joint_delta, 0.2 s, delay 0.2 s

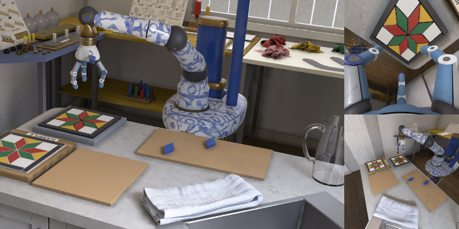R joints -6 56 -89 75 56 98 9, 473 -299 170, 0 0 -100, 17 -99 0, 91, tips 0 -54 147, 47 27 147, -46 27 147. Torso joints 522. Base. Camera 2135 602 789, -88 -29 -36, -34 94 7

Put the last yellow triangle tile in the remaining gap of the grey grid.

done
